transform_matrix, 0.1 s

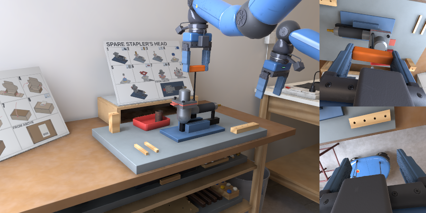R 490 -165 203, 20 -1 -98, -3 -100 0, 94. L 649 57 289, 0 0 -100, 7 100 0, 75. Base. Camera -100 740 419, 79 -56 -27, -57 -82 2
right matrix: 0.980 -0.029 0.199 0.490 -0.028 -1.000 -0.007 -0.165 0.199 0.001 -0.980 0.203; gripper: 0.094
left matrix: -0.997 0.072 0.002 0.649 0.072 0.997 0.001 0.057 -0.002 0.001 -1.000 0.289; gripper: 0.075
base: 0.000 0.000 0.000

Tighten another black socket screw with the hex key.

left matrix: -0.994 -0.111 0.002 0.649 -0.111 0.994 0.001 0.057 -0.002 0.001 -1.000 0.295; gripper: 0.066
